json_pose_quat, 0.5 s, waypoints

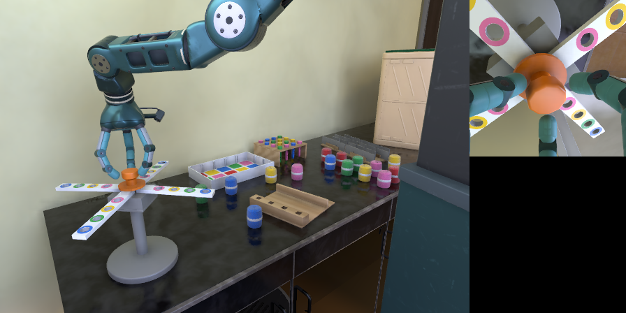R 362 427 239, -27 1 -96, -96 5 27, 45, tips 0 -31 152, 27 16 152, -27 16 152. Base. Camera -312 374 475, 91 -26 -32, -29 -96 -4
{"arm": {"position": [0.362, 0.427, 0.239], "rotation": [0.094, 0.681, -0.719, -0.097], "gripper": 0.045, "thumb": [0.000, -0.031, 0.152], "index": [0.027, 0.016, 0.152], "middle": [-0.027, 0.016, 0.152]}, "base": [0.000, 0.000, 0.000]}

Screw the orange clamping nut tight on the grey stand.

{"arm": {"position": [0.363, 0.428, 0.240], "rotation": [0.110, 0.821, -0.556, -0.074], "index": [0.027, 0.015, 0.152], "middle": [-0.026, 0.015, 0.152]}}
